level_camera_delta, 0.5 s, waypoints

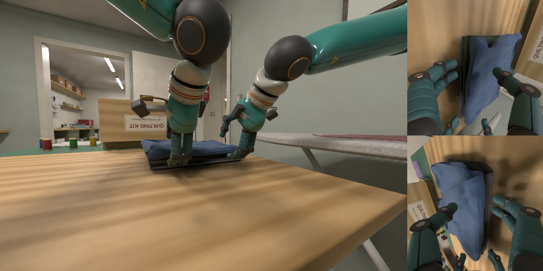R 74 47 397, -31 70 64, 30 71 -63, 61, tips 0 -40 146, 12 38 147, -12 38 147. L -75 46 330, -31 69 65, -31 -72 62, 61, tips 0 40 145, 12 -39 146, -12 -39 146. Base. Camera 110, 0 6 100, 100 0 0

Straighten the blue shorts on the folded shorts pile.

R510465480489500495501t500500500i500500500m500500500 L510470480488500494501t500500500i500500500m500500500 B500500500
